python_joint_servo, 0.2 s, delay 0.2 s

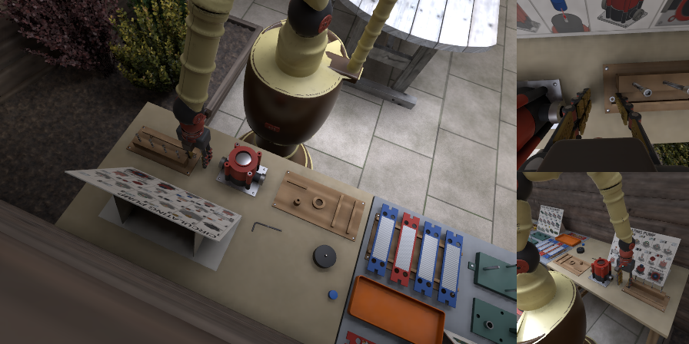R joints 24 14 46 100 -1 19 -23, 442 -186 829, 0 -1 -100, 0 -100 1, 51. Torso joints 260. Base. Camera 827 124 1756, -41 -9 -91, -39 92 8
arm.servo_j([0.420, 0.247, 0.801, 1.752, -0.023, 0.333, -0.397])
arm.gripper.move(0.051)
torso.move(0.260)
base.move(0.000, 0.000, 0.000)

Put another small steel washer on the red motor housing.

arm.servo_j([0.399, 0.242, 0.808, 1.762, -0.001, 0.325, -0.397])
arm.gripper.move(0.050)
